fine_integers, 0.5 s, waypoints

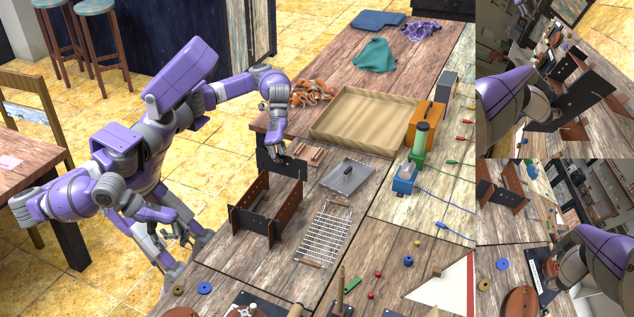R 421 -381 243, 28 -16 -95, 75 65 11, 42, tips 15 18 125, 24 75 126, 6 75 125, -10 40 66. L 476 144 184, 33 -4 -94, -7 100 -6, 0, tips 15 -38 124, 25 -50 125, 9 -51 125, -10 -35 65. Base. Camera 1078 -996 1153, -45 66 -60, 85 51 -8
42052,-38060,24329,11936,25497,-391,4193,1473,1821,12459,2380,7484,12574,628,7543,12519,-997,4033,6593,47556,14447,18413,-1089,27990,-693,0,1546,-3793,12368,2470,-4962,12480,853,-5094,12450,-988,-3509,6504,0,0,0

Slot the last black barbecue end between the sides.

42034,-38065,24334,11990,25503,-353,4292,1483,1748,12446,2436,7485,12521,771,7544,12506,-997,4041,6593,47545,14491,14496,-932,28149,-781,72,1759,-6018,11449,2024,-3839,11936,547,-4055,11843,-990,-3576,6443,-12,4,2
